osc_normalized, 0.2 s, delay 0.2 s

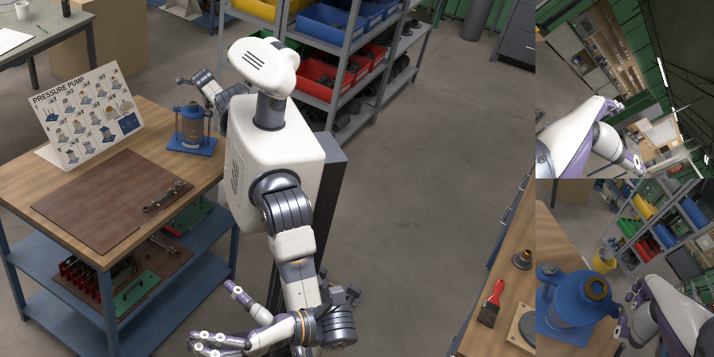R 12 -745 184, -8 4 -100, -50 -86 1, 13, tips 17 27 106, 17 67 108, 7 44 74, -10 40 64, -21 39 59. L 291 477 592, 74 -65 16, -66 -75 3, 96, tips 15 12 123, 21 -106 124, 4 -106 125, -13 -107 122, -28 -104 102. Base. Camera 437 986 1324, -29 -72 -63, -95 29 11

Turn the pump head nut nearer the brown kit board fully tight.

[0.173, -0.080, 0.078, -0.001, 0.001, 0.308, 0.73, 0.000, 0.000, 0.000, 0.000, 0.000, 0.000, 0.000, 0.000, 0.000, 0.000, 0.000, 0.000, 0.000, 0.000, 0.000, 0.000, 0.000, 0.000, 0.000, 0.000, 0.000, -1.00, 0.000, 0.000, 0.000, 0.000, 0.000, 0.000, 0.000, 0.000, 0.000, 0.000, 0.000, 0.000, 0.000, 0.000, 0.000, 0.000, 0.000, 0.000]
